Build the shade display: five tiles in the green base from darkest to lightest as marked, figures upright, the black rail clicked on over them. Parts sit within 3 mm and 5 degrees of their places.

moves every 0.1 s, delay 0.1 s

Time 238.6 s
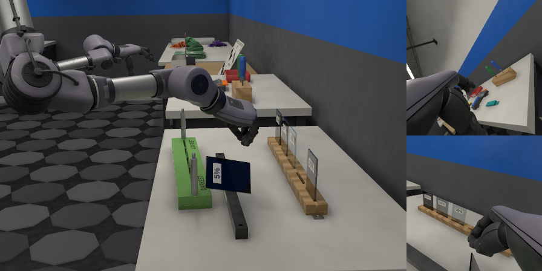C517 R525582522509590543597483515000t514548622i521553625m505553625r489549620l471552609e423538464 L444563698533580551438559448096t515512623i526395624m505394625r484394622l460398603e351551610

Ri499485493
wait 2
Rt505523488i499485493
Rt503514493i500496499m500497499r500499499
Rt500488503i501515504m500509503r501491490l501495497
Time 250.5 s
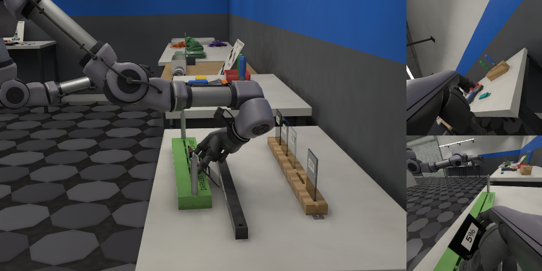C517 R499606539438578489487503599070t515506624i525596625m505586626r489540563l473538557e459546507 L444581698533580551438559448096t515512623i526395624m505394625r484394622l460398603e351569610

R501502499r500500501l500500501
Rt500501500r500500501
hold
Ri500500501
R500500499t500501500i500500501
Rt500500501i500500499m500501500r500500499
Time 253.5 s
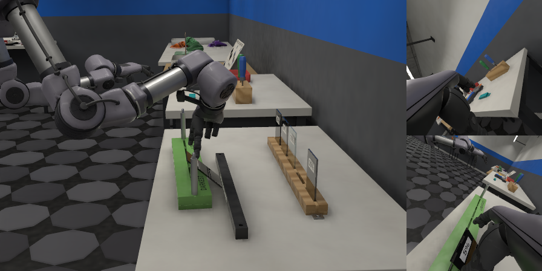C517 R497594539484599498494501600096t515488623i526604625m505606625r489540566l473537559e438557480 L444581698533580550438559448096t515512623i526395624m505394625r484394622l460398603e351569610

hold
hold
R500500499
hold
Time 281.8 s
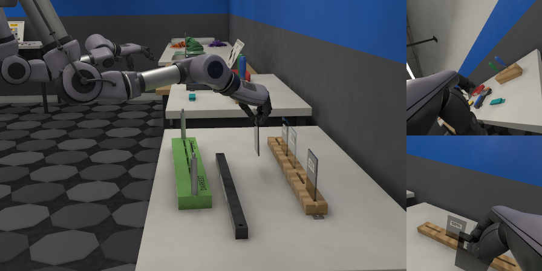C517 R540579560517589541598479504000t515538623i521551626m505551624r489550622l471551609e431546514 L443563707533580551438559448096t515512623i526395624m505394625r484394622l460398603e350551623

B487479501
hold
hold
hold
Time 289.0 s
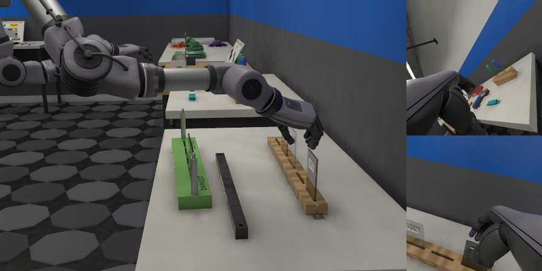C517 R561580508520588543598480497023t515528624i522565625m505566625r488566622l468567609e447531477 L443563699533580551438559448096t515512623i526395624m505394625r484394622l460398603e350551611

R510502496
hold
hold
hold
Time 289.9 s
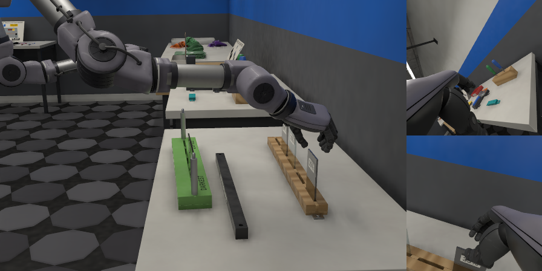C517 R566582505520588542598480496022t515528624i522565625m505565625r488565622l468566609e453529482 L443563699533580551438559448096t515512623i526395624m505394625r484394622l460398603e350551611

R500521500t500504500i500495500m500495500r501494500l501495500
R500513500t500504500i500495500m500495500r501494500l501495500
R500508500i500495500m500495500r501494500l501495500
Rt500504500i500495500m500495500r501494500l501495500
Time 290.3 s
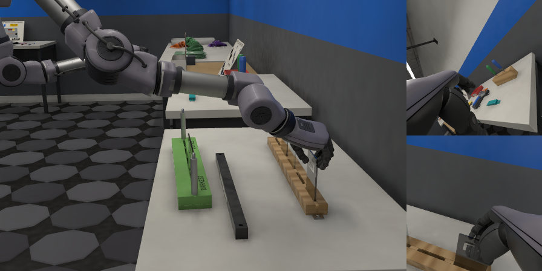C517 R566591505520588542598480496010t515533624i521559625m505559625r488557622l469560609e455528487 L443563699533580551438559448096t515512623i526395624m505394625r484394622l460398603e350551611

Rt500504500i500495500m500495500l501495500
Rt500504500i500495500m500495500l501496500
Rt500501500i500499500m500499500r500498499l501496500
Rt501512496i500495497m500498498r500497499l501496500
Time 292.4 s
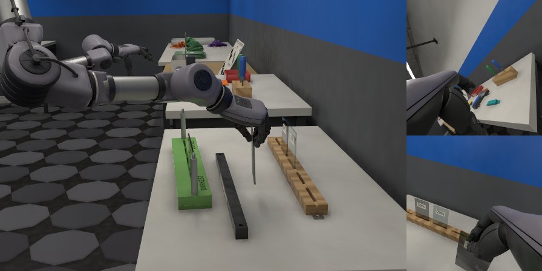C517 R530579511518590541598479504000t516539624i521553625m505551625r489550621l472549609e423533457 L443563699533580551438559448096t515512623i526395624m505394625r484394622l460398603e350551611

R497500501
hold
Rr500498499l499500500
B501501500
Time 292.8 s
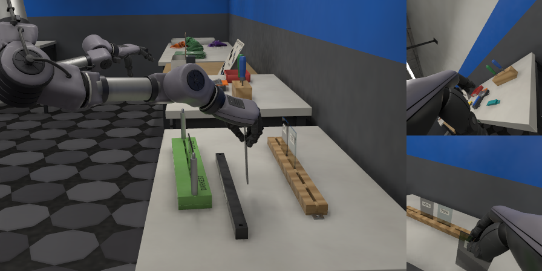C517 R528579512517589541598479505000t516539624i521553625m505551625r489549621l472548609e422533456 L443563699533580551438559448096t515512623i526395624m505394625r484394622l460398603e350551611

B504507500
B511518500
B519532500
B526543500
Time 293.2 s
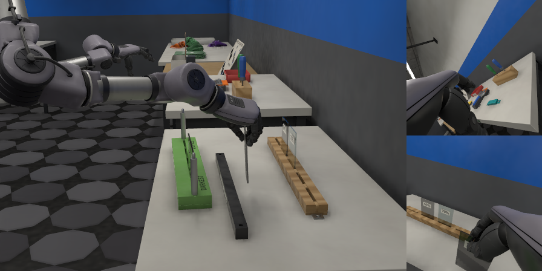C517 R528579517517589541598479505000t516539624i521553625m505551625r489550621l472548609e422532464 L443564704533580551438559448096t515512623i526395624m505394625r484394622l460398603e350551619

B530550501
B532553501
B531551500
B528546500
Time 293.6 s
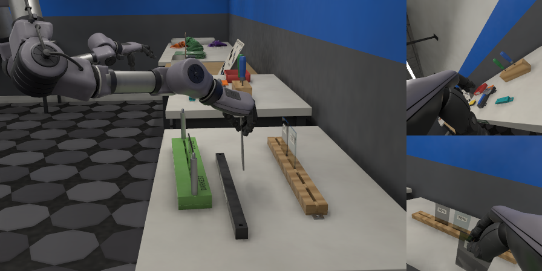C517 R527579538517589541598479505000t516539624i521553625m505551625r489550621l472548609e421532482 L442563725533580551438559448096t515512623i526395624m505394625r484394622l460398603e350551638

B522537500
B515526500
B507512500
hold
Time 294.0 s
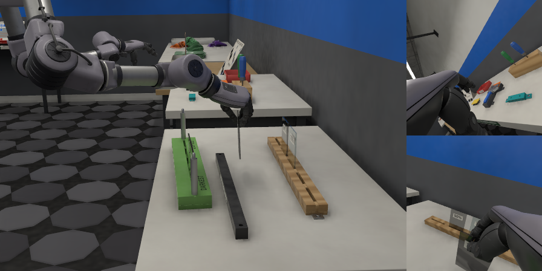C517 R527579559517589541598479505000t516539624i521553625m505551625r489550621l472548609e421533503 L441563746533580551438559448096t515512623i526395624m505394625r484394622l460398603e349551658

hold
hold
hold
hold
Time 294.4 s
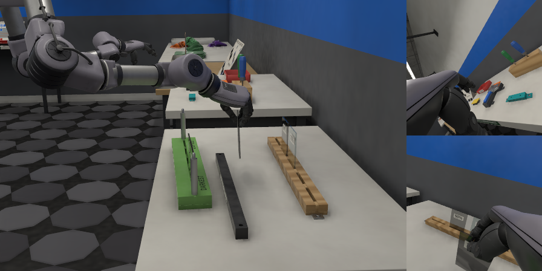C517 R527579558517589541598479505000t516539624i521553625m505551625r489550621l472548609e421532502 L442563745533580551438559448096t515512623i526395624m505394625r484394622l460398603e349551657

hold
R487500503500499500500
R473500506499498500500
R457501509499497500500
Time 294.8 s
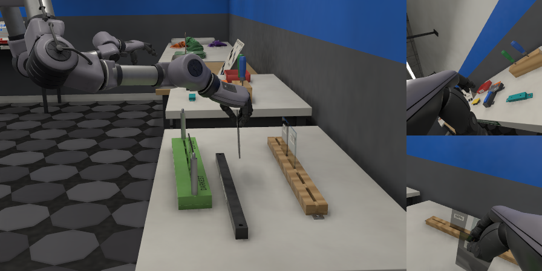C517 R526579559517589541598479505000t516539624i521553625m505551625r489550621l472548609e420532501 L442563745533580551438559448096t515512623i526395624m505394625r484394622l460398603e349551657

R449501510499496500500t503527487i499483492r500499500l500499500
R448503509499496500500
R452505507499496500500
R463506504499497500500
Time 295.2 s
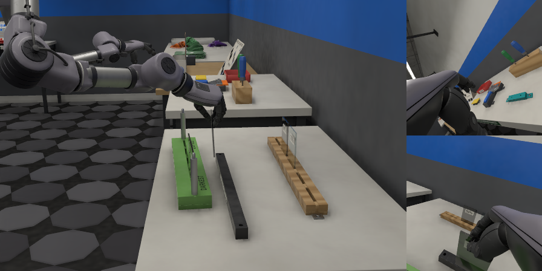C517 R506579562516590540597479510000t516539624i521553625m505551625r489550622l472548609e407531496 L441563745533580551438559448096t515512623i526395624m505394625r484394622l460398603e349551657

R477505501
R489503499
hold
hold
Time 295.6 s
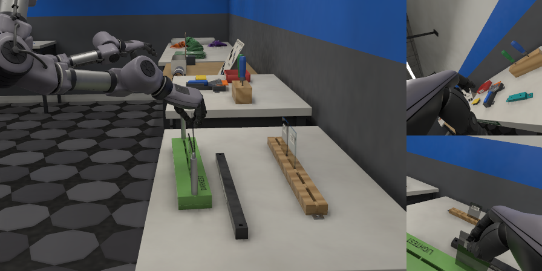C517 R495582563515591540597479513000t516539624i521553625m505551625r489550622l472548609e398530495 L441563745533580551438559448096t515512623i526395624m505394625r484394622l460398603e349551657

R501500500500499500500
hold
R500500500
R499500500500500501500
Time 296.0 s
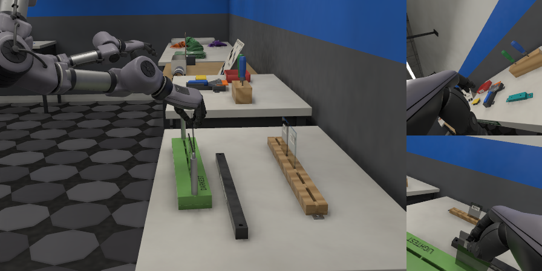C517 R495582563514591540597479514000t516539624i521553625m505551625r489550622l472548609e398530495 L442563745533580551438559448096t515512623i526395624m505394625r484394622l460398603e349551657

R493502501499497503500
R488505501498495505500
R490508501498496504500
R496509501m500495498r500498499l500498499
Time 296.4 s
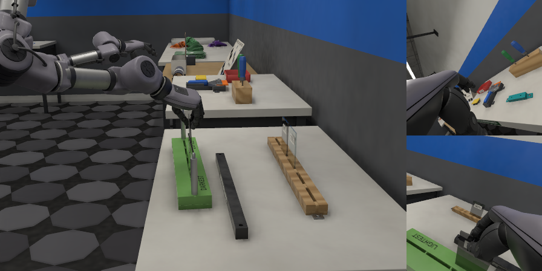C517 R492583564509592539597483518000t516539624i521553625m505551625r489550622l472548609e398529494 L442563745533580551438559448096t515512623i526395624m505394625r484394622l460398603e349551657

R500508502
R500506502501500500500
R500504499502500500500
R500504496503500500500
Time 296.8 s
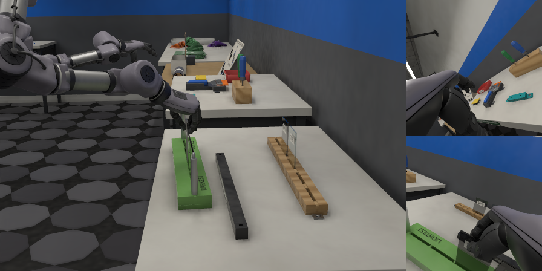C517 R491586564508592539597484519000t516539624i521553625m505551625r489550621l472548609e397531496 L442563745533580551438559448096t515512623i526395624m505394625r484394622l460398603e349551657

R501503496
hold
R500500500501500501500
hold
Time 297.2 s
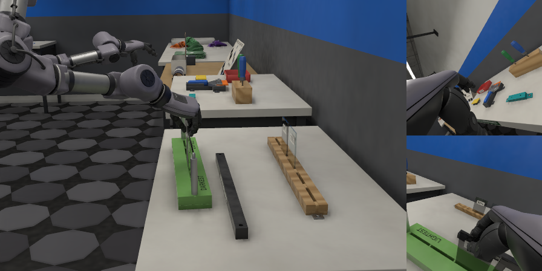C517 R491587563508591541597483518000t516539624i521553625m505551625r489550621l472548609e397530495 L441563745533580551438559448096t515512623i526395624m505394625r484394622l460398603e349551657

R500500500500500500500
R500500500
hold
hold
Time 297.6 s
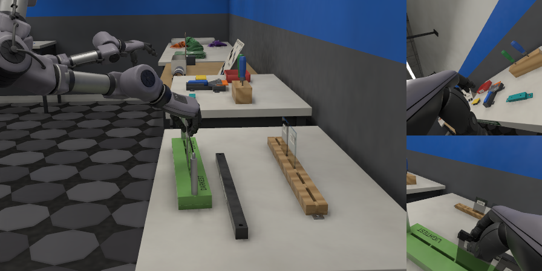C517 R491587563507591542597484518000t516539624i521553625m505551625r489550621l472548609e397530495 L441563745533580551438559448096t515512623i526395624m505394625r484394622l460398603e349551657

R500505498502500500500
R500510496504500500500
R500511496
R500508498
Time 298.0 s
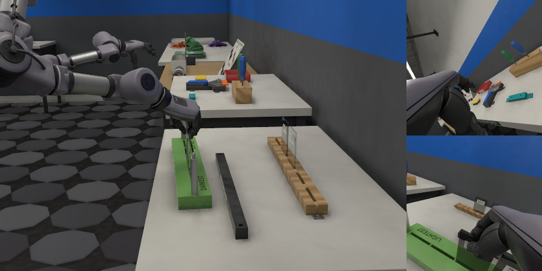C517 R491589563507589544597483518000t516539624i521553625m505551625r489550621l472548609e397530495 L442563745533580551438559448096t515512623i526395624m505394625r484394622l460398603e349551657

R501504500
hold
hold
hold
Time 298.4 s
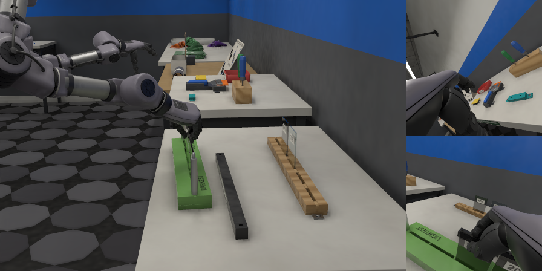C517 R492591562508589545597483518000t516539624i521553625m505551625r489550621l472548609e397531495 L442563745533580551438559448096t515512623i526395624m505394625r484394622l460398603e349551657

R499502500t501514495i499491496m500497499r500499500l500499500
Rt501500500i500499500m500499500r500499500l500501500
Rt500499500i500501500m500501500r500501500
Rl500502500
Rt499500500i500501500m500502500r500502500
Rt500499500i500501500r500502500l500502500
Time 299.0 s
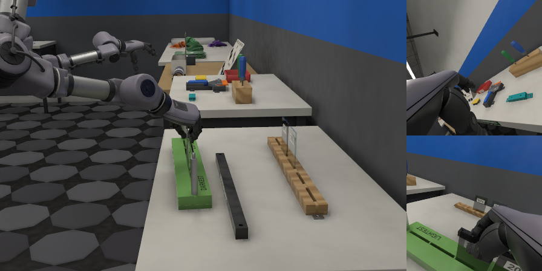C517 R491591562507589545597483518002t516537624i521555625m505552625r489550622l471549609e397531495 L442563745533580551438559448096t515512623i526395624m505394625r484394622l460398603e349551657

R500500500t500496500i501505500m500506500r500505500l499505500
R500497500t500491500i501512500m500510500r499510500l498511501
R500490500t499491500m500511500r499514500l497514501
R501481500t499494500i501506500
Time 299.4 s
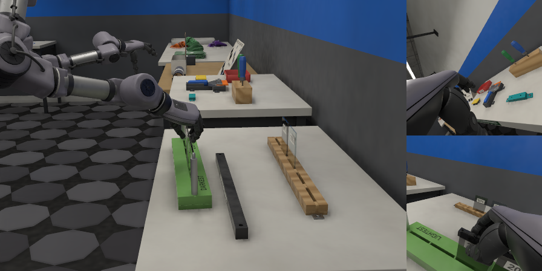C517 R491590562507589545597483518019t516529624i522565626m505562625r488560621l469560610e397530494 L441563745533580551438559448096t515512623i526395624m505394625r484394622l460398603e349551657

R505468501501501500500t500498500m500504500l499506500
R512461504501502501500l499504500
R528473509501503501500
R545490516501503500500
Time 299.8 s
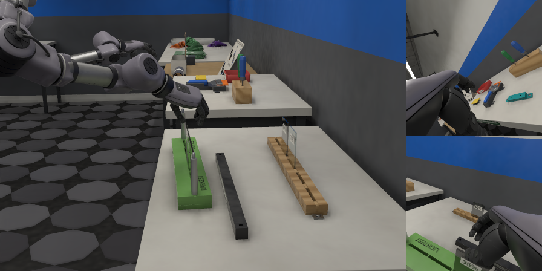C517 R495578563507589545597484516024t515527624i522566626m505566625r488566622l468566610e403523488 L441563745533580551438559448096t515512623i526395624m505394625r484394622l460398603e349551657

R554501520501504500500
R555503520501504501500
R554503518500504501500
R554503519500504500500
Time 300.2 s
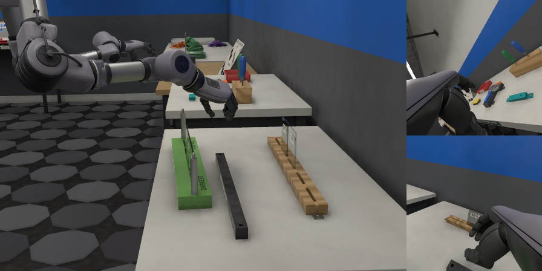C517 R517578570509588547598485510024t515527624i522566626m505566625r487566622l468567610e415535503 L441563745533580551438559448096t515512623i526395624m505394625r484394622l460398603e349551657

R554503519500504500500
R555504519501505500500
R556504518501505500500
R555504519500505500500
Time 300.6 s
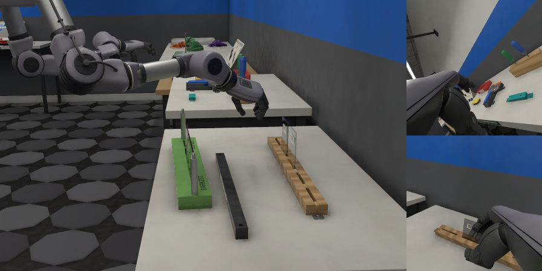C517 R539579578511587548599485505024t515527624i522566626m505566625r487566622l468567610e431541524 L442563745533580551438559448096t515512623i526395624m505394625r484394622l460398603e349551657

R553503518500504500500
R546503516500504500500
R535503511
R523502508499503500500
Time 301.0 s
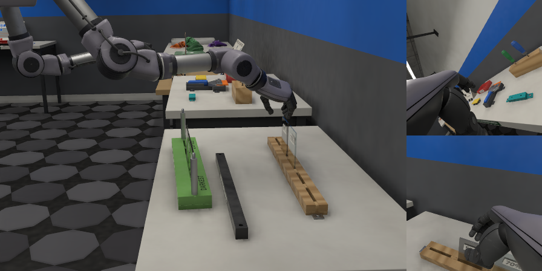C517 R560580585512587548599486499024t515527624i522566626m505566625r487566622l468567610e448536544 L442563745533580551438559448096t515512623i526395624m505394625r484394622l460398603e349551657

R511502503
R503501501
hold
hold
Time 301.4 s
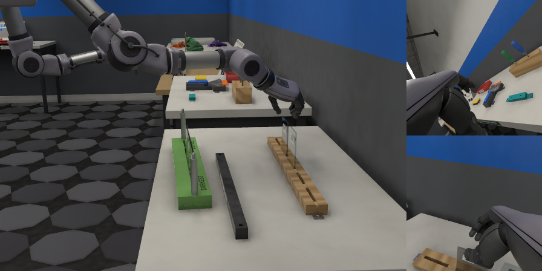C517 R564580586513587547599486498024t515527624i522566626m505566625r487566622l468567610e454532550 L442563745533580551438559448096t515512623i526395624m505394625r484394622l460398603e349551657

hold
hold
R500501499
hold
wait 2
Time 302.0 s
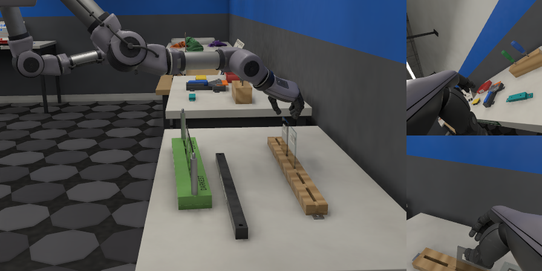C517 R564581586513587547599486498024t515527624i522566626m505566625r487566622l468567610e454532550 L442563745533580551438559448096t515512623i526395624m505394625r484394622l460398603e349551657

R501512500t500503500i500496500m500497500r500497500l501496500
R501524500t500504500i499495500m500495500r500495500l501494500
R500526501t500504500i499494500l501494500
R499521500t500504500i499494500m500495500r500495500l501494500
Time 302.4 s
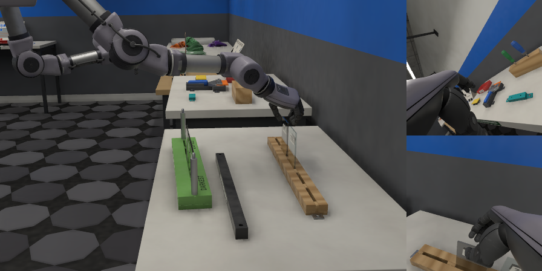C517 R565587586513587547599486498017t516530624i522562626m505562625r488563622l469563610e455531552 L442563745533580551438559448096t515512623i526395624m505394625r484394622l460398603e349551657

R500513500i499494500m500495500r500495500l501494500
R500508499t499503500i499494499m500495500r500495500l501494500
Rt499503500i499494499m500495500r500495500l501494500
R500501500t500504500i500495500m500495500r500495500
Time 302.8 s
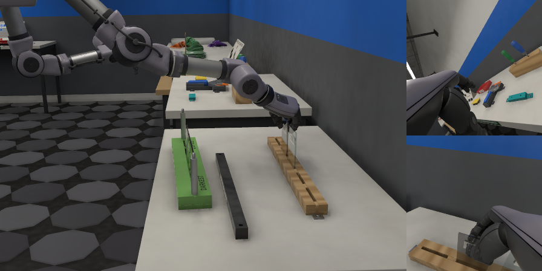C517 R565592586513587547599486498006t515534624i521554625m505556625r488557622l470555610e457529554 L442563745533580551438559448096t515512623i526395624m505394625r484394622l460398603e349551657

Rt500504500m500495500r500495500
Rt500501500i500499500m500498500r500496500l500498499
R500500500t501510496i500494497m500498498r501494500l501496499
Rt503522491i499489494m500496497
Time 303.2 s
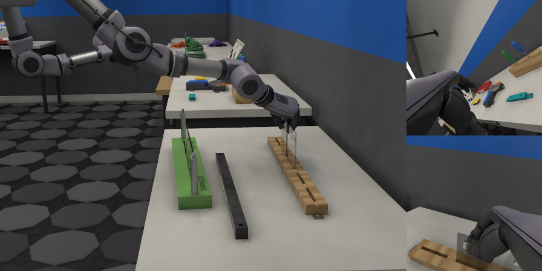C517 R565592586513587547599486498002t515535625i521552626m505552625r489552622l471552609e457529555 L442563745533580551438559448096t515512623i526395624m505394625r484394622l460398603e349551657

Rt504530486i499485492m500494496r500495498l500499500
Ri499486493r501494497l500498499
Ri499485493m500494497r501493497
Rr500494497
Rl500498499
R500499500r501493497l500498500
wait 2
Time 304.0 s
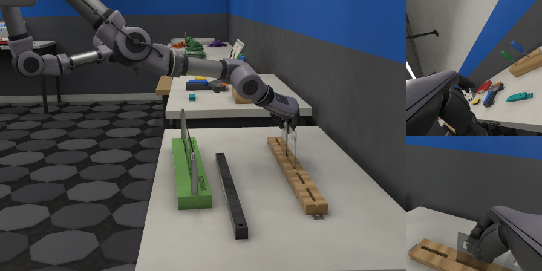C517 R564592586513587547599486498000t515538623i521551625m505551624r489551622l471552609e457529555 L441563745533580551438559448096t515512623i526395624m505394625r484394622l460398603e349551657

Rl500497499
hold
R500496500
R500489500
R498478500500500500500
R492468500
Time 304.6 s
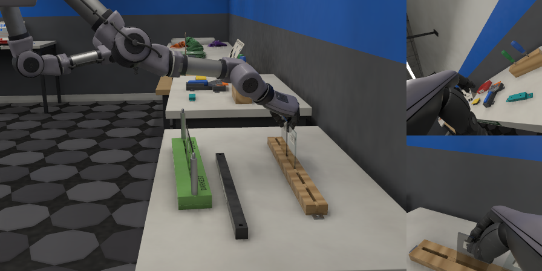C517 R565590586513587547599486498000t515538623i521551625m505551624r489550623l471551609e456530554 L441563745533580551438559448096t515512623i526395624m505394625r484394622l460398603e349551657

R478469499500498500500
R460482499499497500500
R448496499499496500500
R443500500499495499500m500496498
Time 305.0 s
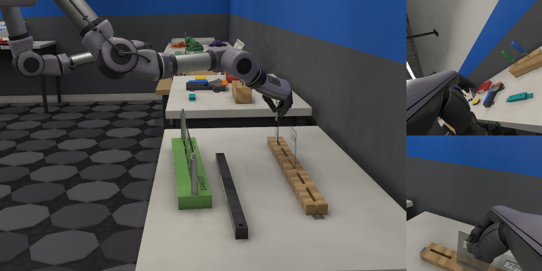C517 R556579586513588546599485500000t515538623i521552625m505551624r489549622l471549609e446537544 L442563745533580551438559448096t515512623i526395624m505394625r484394622l460398603e349551657

R443501500499495499500
R444501500499495499500
R444502501499495500500
R444502500499495500500
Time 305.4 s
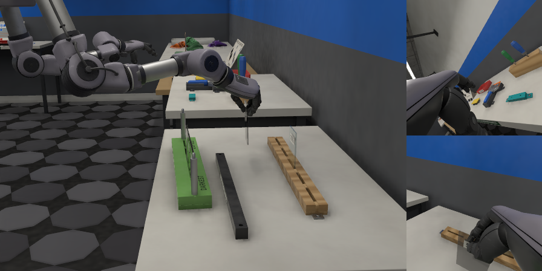C517 R533578586512589545598484506000t515538623i521552625m505551624r489549622l471549609e427545532 L441563745533580551438559448096t515512623i526395624m505394625r484394622l460398603e349551657

R446503500499495500500
R450506499499495500500
R459507499499496500500r500494497
R472507499
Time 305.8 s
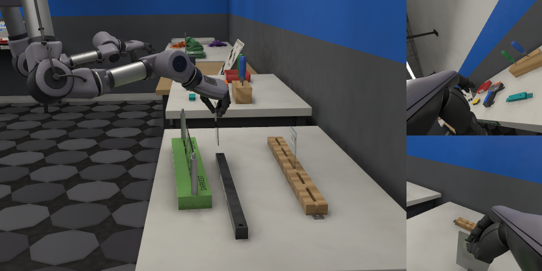C517 R508580586510589544598483513000t515538623i521552625m505551624r489549622l471549609e406547523 L441563745533580551438559448096t515512623i526395624m505394625r484394622l460398603e349551657

R484505499500498500500
R493503500
hold
hold
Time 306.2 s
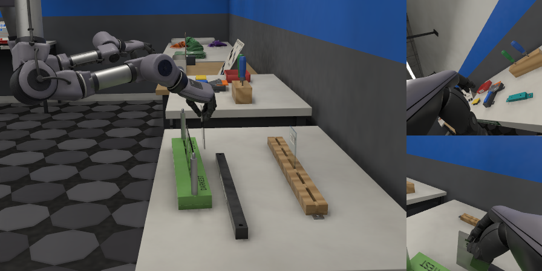C517 R502581586509590543597483515000t515538623i521552625m505551624r489548622l471549609e402547522 L441563745533580551438559448096t515512623i526395624m505394625r484394622l460398603e349551657

hold
R489502498500499501500
R477503497499499502500
R471504497498499503500
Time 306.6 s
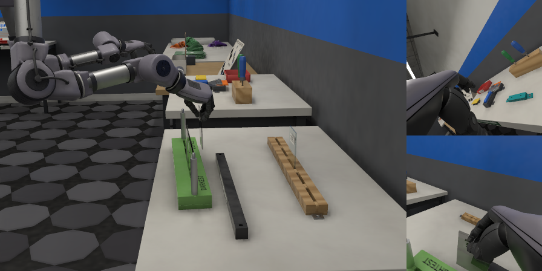C517 R499582586508590544597484516000t515538623i521552625m505551624r489548622l471549609e401547522 L442563745533580551438559448096t515512623i526395624m505394625r484394622l460398603e349551657

R473505498498499503500
R484507499
R493509500500499501500
R499508502t503527488m500497499
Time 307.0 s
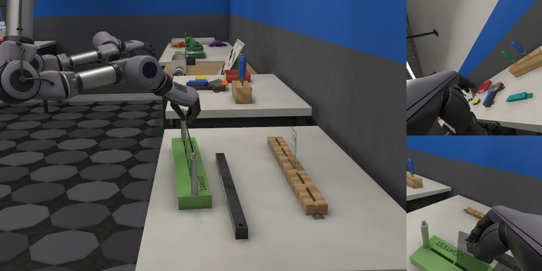C517 R490585585505591542598487518000t515538623i521552625m505551624r489548622l471549609e392546521 L441563745533580551438559448096t515512623i526395624m505394625r484394622l460398603e349551657

R500505503501500500500
R501504500503500500500
R501504496504500501500
R501503495
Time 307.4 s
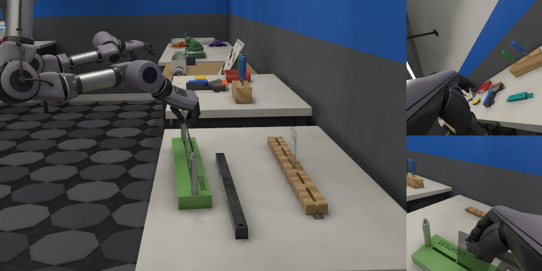C517 R490587585504590544598487518000t515538623i521552625m505551624r489548622l471549609e392547521 L441563745533580551438559448096t515512623i526395624m505394625r484394622l460398603e349551657

hold
hold
hold
R500505498502500500500
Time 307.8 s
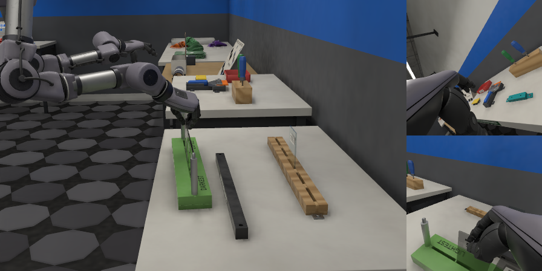C517 R490587584504589545598487517000t515538623i521552625m505551624r489548622l471549609e393546519 L441563745533580551438559448096t515512623i526395624m505394625r484394622l460398603e349551657

R500510496503500500500
R500512496503500500500
R500509498
hold
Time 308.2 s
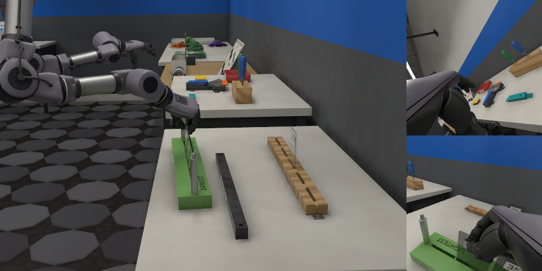C517 R490591583504587549598487517000t515538623i521552625m505551624r489548622l471549609e393545518 L441563745533580551438559448096t515512623i526395624m505394625r484394622l460398603e349551657

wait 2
R499502500t501514495i499491496m500498499r500497498
R499503500t500499500i500499500m500499500r500499500
Ri500501500m500501500r500501500l500501500
hold
R499502500t499500500i500501500m500502500r500502500l500502500
